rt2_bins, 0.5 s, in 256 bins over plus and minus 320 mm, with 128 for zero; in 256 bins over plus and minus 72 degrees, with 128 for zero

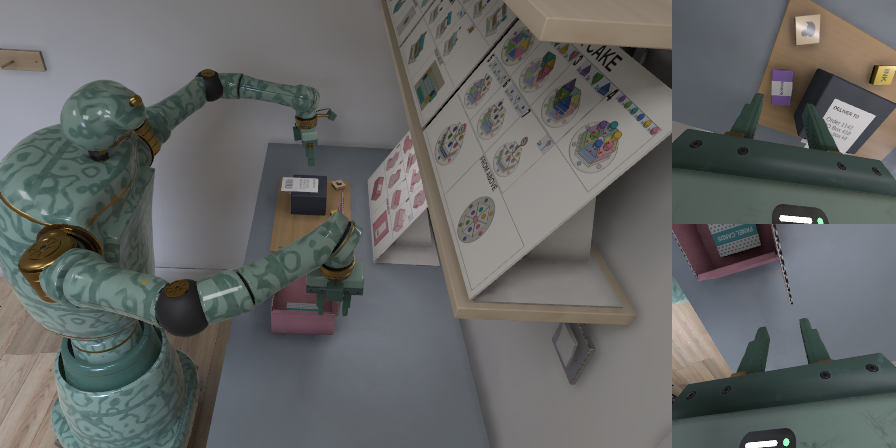R 627 -219 193, 1 6 -100, 100 -2 1, 40. L 555 500 117, 11 1 -99, 17 -99 1, 51. Base. Camera 584 -935 993, 4 78 -62, 100 0 6

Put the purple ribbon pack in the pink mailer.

0 128 128 128 128 128 128 163 132 130 102 127 133 141 137 128 128 128
